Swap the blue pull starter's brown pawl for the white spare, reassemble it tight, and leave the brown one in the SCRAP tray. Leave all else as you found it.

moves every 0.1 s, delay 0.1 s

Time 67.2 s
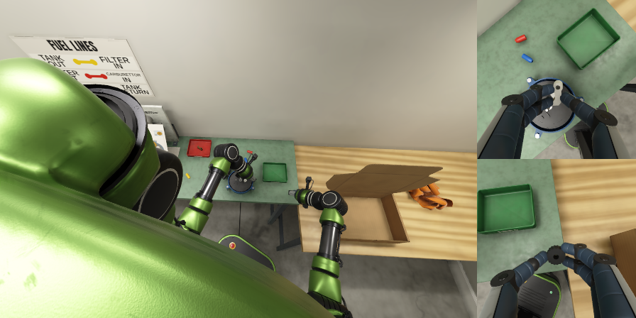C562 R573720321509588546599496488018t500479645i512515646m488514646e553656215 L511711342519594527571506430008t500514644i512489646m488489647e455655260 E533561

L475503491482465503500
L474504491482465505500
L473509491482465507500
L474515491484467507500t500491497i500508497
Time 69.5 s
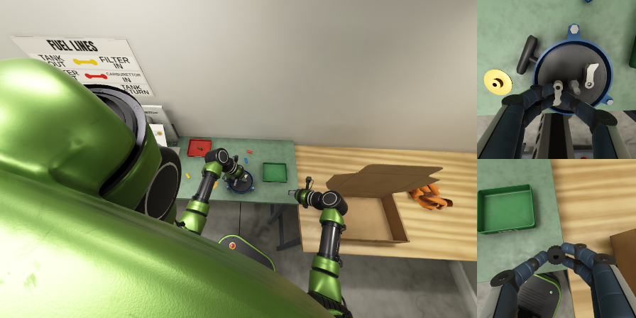C562 R573720321509588546599496488018t500479645i512515646m488514646e554656215 L496724337500600500598500481008t500514645i512489646m488489647e457655258 E533561

L500505499
hold
hold
Lt500493498i500506498m500507497
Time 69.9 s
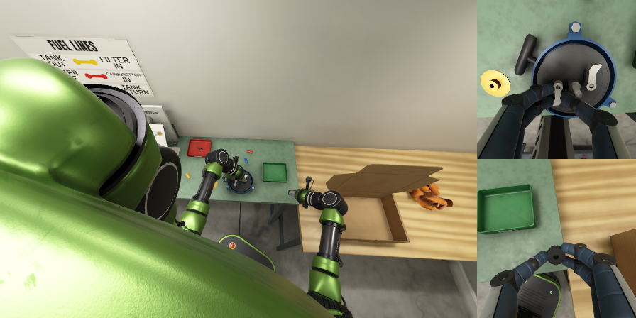C562 R574721321509588546599496488018t500479645i512515646m488514646e554656215 L496726337500600500598500481008t500514645i512489646m488489646e457655258 E533561

L500501499500501500500t500498499i500502499m500503499
Lt500501500i500499500m500499500
L499500499500500500500t500502500i500498500m500498500
L499495499t500503500i500496500m500496500
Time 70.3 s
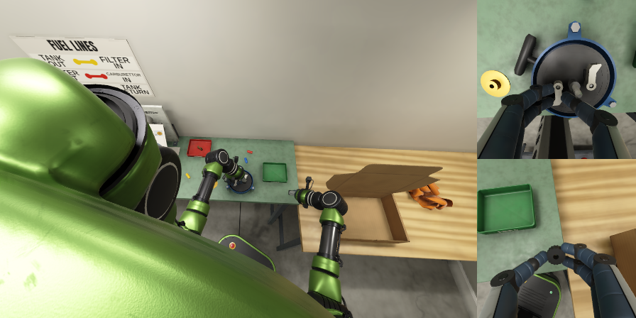C562 R574721321509588546599496488018t500479645i512515646m488514646e554656215 L496726337500600500598500480010t500515645i512489646m488489646e457655258 E533561

L499488499t500504500i500495500m500495500
L500482499t500506500i500493500m500492500
L497479499t500503500m500494500
L481472501501499501500
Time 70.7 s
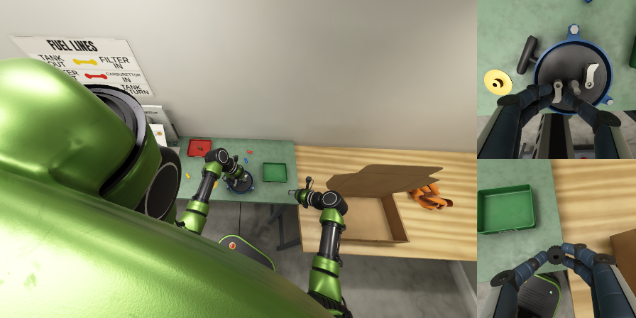C562 R573721321509588546599496488018t500479645i512515646m488514646e553656214 L496723337500600500598500481019t500520645i512484646m488484646e456655258 E533561

L462468503
L442475505501498502500
L431491506500497502500
L433516506500497503500
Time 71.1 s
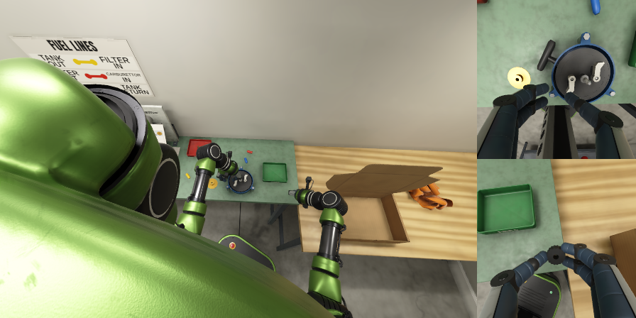C562 R573721321509588546599496488018t500479645i512515646m488514646e553656215 L484714338499600501598501482024t500521645i512480646m488480646e460654255 E533561

L444535505
L463543503
L480540501499499502500
L492526500
